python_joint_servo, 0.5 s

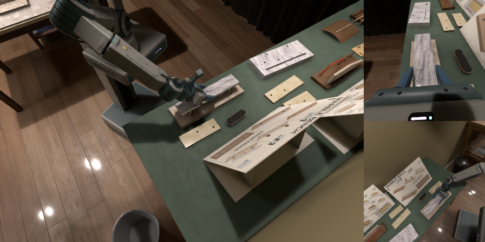R joints -119 -48 -127 111 -156 -35 -108, 570 -24 75, 30 70 -64, 92 -39 0, 58. Torso joints 496. Base. Camera 801 -519 789, -30 39 -87, 83 56 -3
arm.servo_j([-2.073, -0.845, -2.224, 1.930, -2.724, -0.611, -1.879])
arm.gripper.move(0.058)
torso.move(0.496)
base.move(0.000, 0.000, 0.000)

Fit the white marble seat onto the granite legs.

arm.servo_j([-2.073, -0.858, -2.226, 1.931, -2.726, -0.603, -1.887])
arm.gripper.move(0.048)
